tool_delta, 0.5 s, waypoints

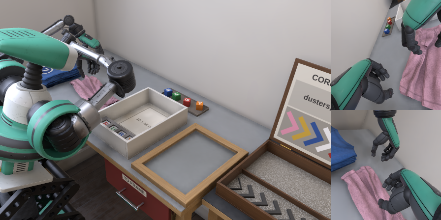R -351 765 1432, 1 100 2, 51 -2 86, 30, tips 15 24 124, 21 69 126, 4 69 126, -12 70 121, -28 72 109. L -348 775 1577, -1 100 -4, -99 0 16, 28, tips 15 -25 124, 21 -68 125, 4 -69 125, -12 -69 122, -27 -71 109. Base. Camera 873, 1 56 83, 100 -2 0

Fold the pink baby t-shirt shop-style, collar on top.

R586502523495501482500t500500500i500500500m500500500r500500500l501500500 L507498514496503568501t500500500i500500499m500500500r500499500l500500500 B500500500
